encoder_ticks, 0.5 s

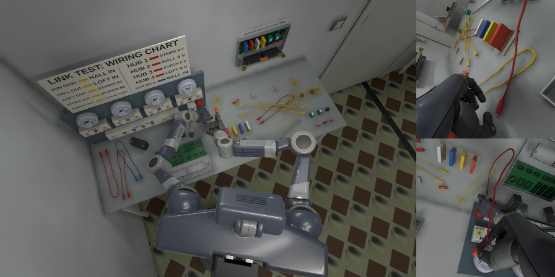R joints -6 100 -102 90 44 -66 -75, 534 161 338, 97 26 0, -7 24 -97, 0, tips 15 37 124, 16 54 126, 6 45 64, -10 42 57, -21 41 52. L joints 42 56 -74 49 88 -50 -86, 640 258 42, 32 12 -94, -35 94 0, 9, tips 18 -30 107, 18 -65 108, 6 -43 74, -10 -40 66, -22 -39 59. Torso joints 691. Base. Camera -10 81 1474, 35 8 -93, 16 -99 -3
1979,3184,893,3073,2551,1298,1193,0,15,37,124,16,54,126,6,45,64,-10,42,57,-21,41,52,2527,2688,1204,2607,3047,1485,1073,9,18,-30,107,18,-65,108,6,-43,74,-10,-40,66,-22,-39,59,691,0,0,2048

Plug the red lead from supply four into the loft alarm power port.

1979,3183,893,3072,2550,1298,1194,0,16,44,122,17,45,123,6,45,64,-10,42,57,-21,41,52,2509,2688,1163,2600,2969,1568,1366,9,18,-30,106,17,-65,108,6,-44,74,-10,-40,66,-21,-39,59,691,0,0,2048
